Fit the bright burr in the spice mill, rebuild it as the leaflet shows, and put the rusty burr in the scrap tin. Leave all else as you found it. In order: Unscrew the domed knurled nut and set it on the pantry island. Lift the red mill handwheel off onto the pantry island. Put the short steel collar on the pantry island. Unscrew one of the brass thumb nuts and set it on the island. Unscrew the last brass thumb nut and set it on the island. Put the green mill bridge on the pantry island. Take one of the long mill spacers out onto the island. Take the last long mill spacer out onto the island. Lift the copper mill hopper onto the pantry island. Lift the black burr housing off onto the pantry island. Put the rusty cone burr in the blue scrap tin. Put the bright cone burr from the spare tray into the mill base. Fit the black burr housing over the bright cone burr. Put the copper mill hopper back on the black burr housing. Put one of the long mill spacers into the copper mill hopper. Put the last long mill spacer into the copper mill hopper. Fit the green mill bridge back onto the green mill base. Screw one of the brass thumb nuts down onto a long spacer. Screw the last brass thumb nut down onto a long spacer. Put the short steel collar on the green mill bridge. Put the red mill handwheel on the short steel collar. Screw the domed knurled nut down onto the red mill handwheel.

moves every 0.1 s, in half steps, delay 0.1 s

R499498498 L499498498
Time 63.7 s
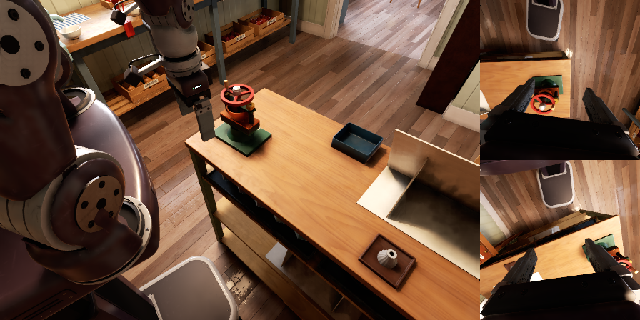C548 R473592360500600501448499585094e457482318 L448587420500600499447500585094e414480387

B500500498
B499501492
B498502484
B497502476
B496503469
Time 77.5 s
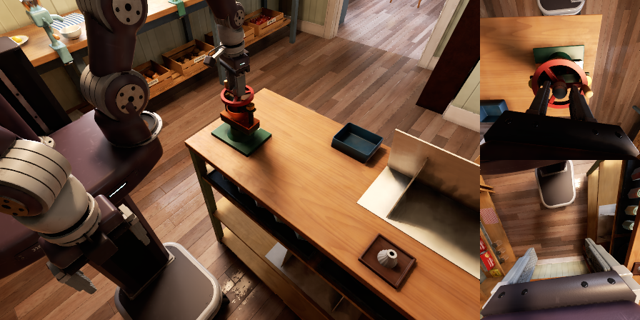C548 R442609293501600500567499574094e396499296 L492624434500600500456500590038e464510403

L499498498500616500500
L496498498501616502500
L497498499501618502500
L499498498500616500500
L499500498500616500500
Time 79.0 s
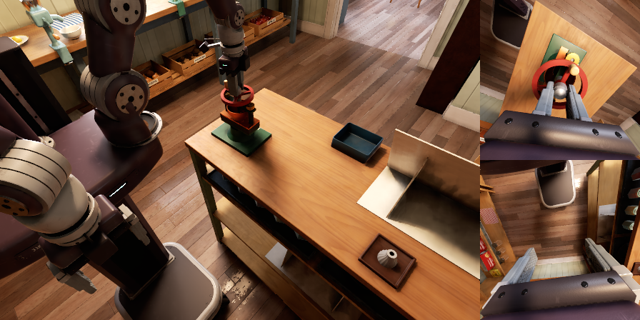C548 R442609293501600500567499574094e396499296 L492624434500600500537500593027e464510403

L499498498500382500500
L499498498499384498500
L500498500501384497500
L500498500501384497500
Re500502500 L500498500501382497500e503496505
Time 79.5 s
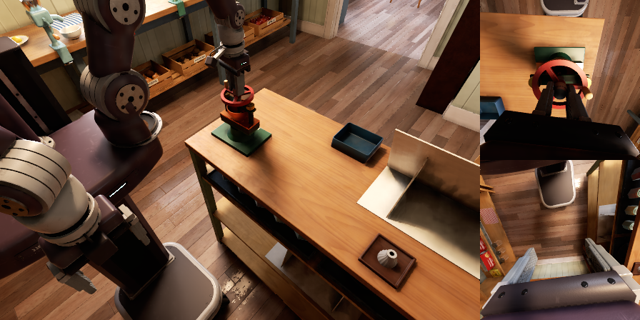C548 R442609293501600500567499574094e396499296 L492624434500600500432499574027e464510403

L500498500499382498500
L498498501499384498500
L498498501501384497500
L498498501501384497500
L497498499501382497500
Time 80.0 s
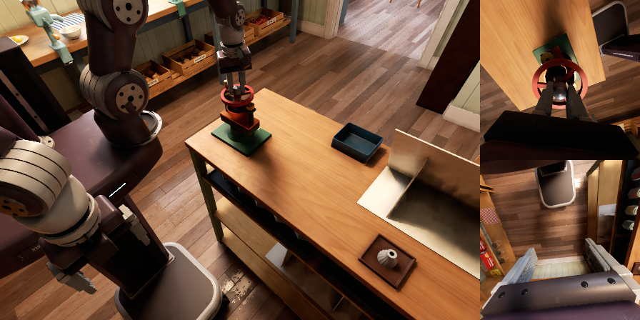C548 R442609293501600500567499574094e396499296 L492624434499600500408499461027e464510404

L497498499502382496500
R497498499 L497498499502384496500
L497498499502384499500
L497498499502382499500
L497498499502384499500
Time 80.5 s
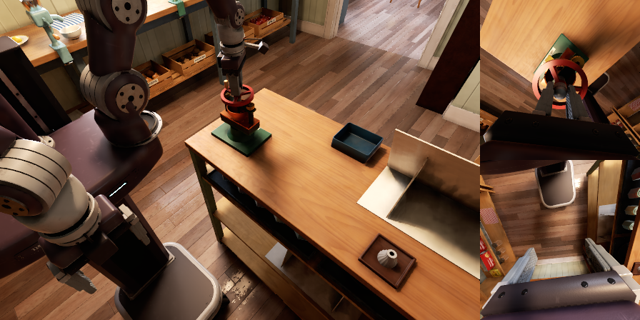C548 R442609293501600500567499574094e396499296 L492624434500600500485500401027e464510403

L497498499500392500500
L497498499500432500500
L497498499502476499500
hold
hold
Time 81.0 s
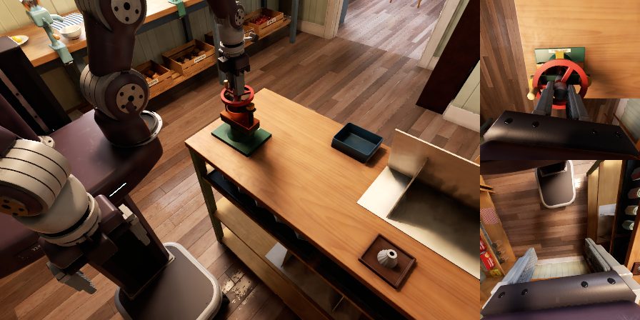C548 R442609293501600500567499574094e396499296 L492623434500600500556500417027e464510403

L497498499500550500514
L497498499501600502511
L497498499501616502500
L499498498501618502500
L499498498500616500500
